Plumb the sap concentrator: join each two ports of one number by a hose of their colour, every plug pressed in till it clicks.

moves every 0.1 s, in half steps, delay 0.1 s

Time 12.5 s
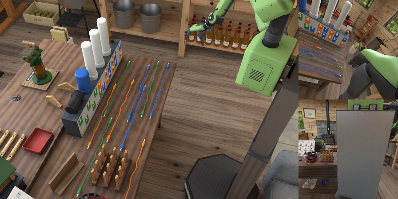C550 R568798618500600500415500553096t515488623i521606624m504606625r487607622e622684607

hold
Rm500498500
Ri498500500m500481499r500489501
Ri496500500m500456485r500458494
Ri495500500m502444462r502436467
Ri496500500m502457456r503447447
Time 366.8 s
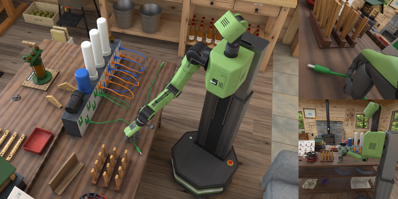C550 R473884490500600494408497460000t518536607i519553608m506545563r490543556e537849564

R499512502
hold
hold
R500500500
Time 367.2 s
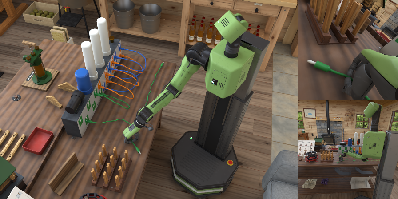C550 R473887491502600496408500462000t518536607i519553608m506545563r490543556e537849563

hold
hold
Rt500503497i500499498m500500502r500499502
Rt500497499i499506499m500499507r500499505
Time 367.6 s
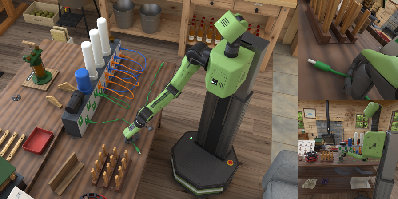C550 R473887491502600496408500462000t518536607i519553608m506545563r490543556e537849563

Rt499492499i498512499m500500508r500500507
Rt499491500i498512500r500500507
Rm500500505r500499505
Rt500498500i500502500m500499504r500498504
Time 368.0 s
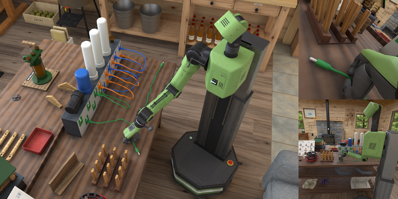C550 R473887491502600496408500462009t518530606i518563607m506544570r490542562e537849563

hold
Ri500499500
hold
R501500498
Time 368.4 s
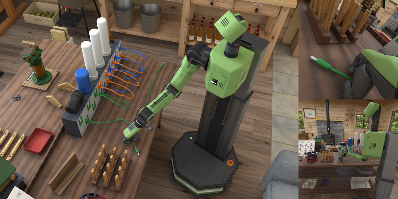C550 R473887491502600496408500462011t518528606i518566607m506543574r490540566e537849563

R508498488498496499500
R515496477498492499500
R520496468496490499500
R523500465496490499500
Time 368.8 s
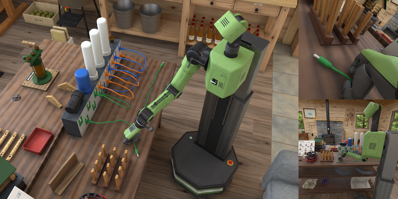C550 R474887489502600495409500459011t518528606i517566607m506543574r490540566e538850561

R520504466496492499500
R517504472497492497500
R513504477499494498500
R511504483499496498500
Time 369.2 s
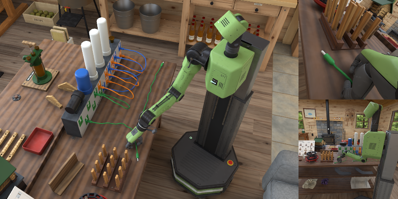C550 R478887482503600493411500454011t518528606i517566607m506543574r490540566e540851557

R507504490
hold
hold
Ri500500501
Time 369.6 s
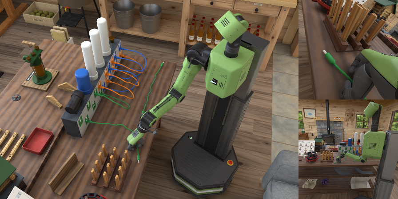C550 R480888480505600492412500452011t518528606i517565607m506543574r490540566e541851555

Rt499495501i499505501
Rt499490502i499510500
Ri499511500
Rt499493500i499509500
Ri499502500
